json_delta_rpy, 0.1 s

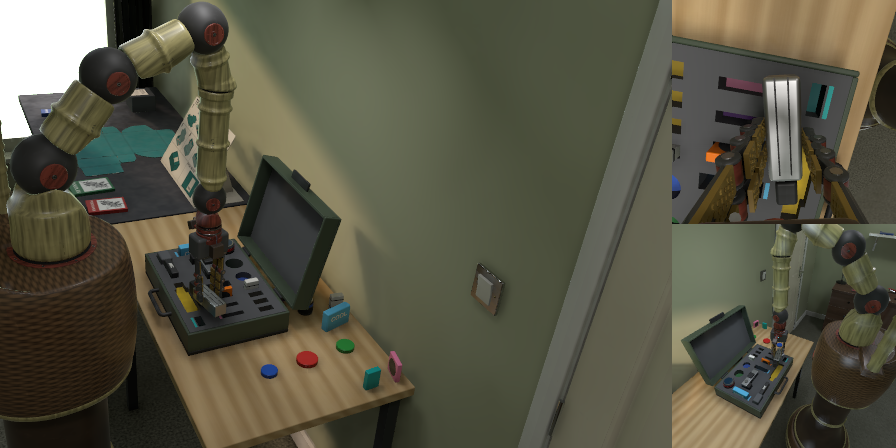R 413 12 132, -1 -1 -100, -99 -11 1, 35. Base. Camera -273 -1371 1209, 54 69 -48, 82 -57 10

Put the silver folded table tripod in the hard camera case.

{"arm": {"position": {"x": -6.2, "y": 19.7, "z": -1.7}, "rotation": {"roll": 0.3, "pitch": -0.1, "yaw": -2.8}, "grip": 0.21}}
